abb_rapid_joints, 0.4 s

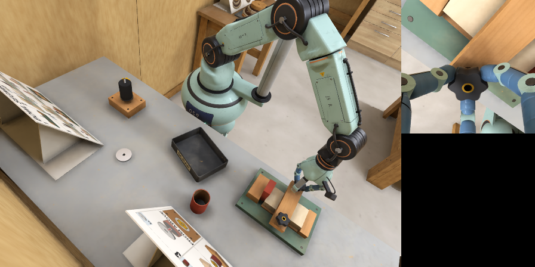R joints -65 36 93 -10 48 155, 221 494 936, 1 1 -100, 10 -99 -1, 31, tips 0 -23 146, 20 11 146, -21 12 146. Torso joints 280. Base. Camera 757 289 1609, -59 -22 -77, -51 85 16
MoveAbsJ [-64.7,36.0,92.7,-9.7,47.7,155.0], vmax, fine, tool0;
g_MoveTo 30.8;
Set_thumb [0.0,-23.2,145.9];
Set_index [20.0,11.5,145.9];
Set_middle [-20.9,11.7,145.6];
Set_torso [279.7];
Set_base [0.0,0.0,0.0];

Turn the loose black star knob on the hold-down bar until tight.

MoveAbsJ [-64.6,35.9,92.9,-9.7,47.5,165.5], vmax, fine, tool0;
g_MoveTo 29.4;
Set_thumb [0.0,-24.0,146.0];
Set_index [20.7,11.9,146.4];
Set_middle [-21.7,11.8,145.6];
Set_base [-0.2,-0.2,0.0];
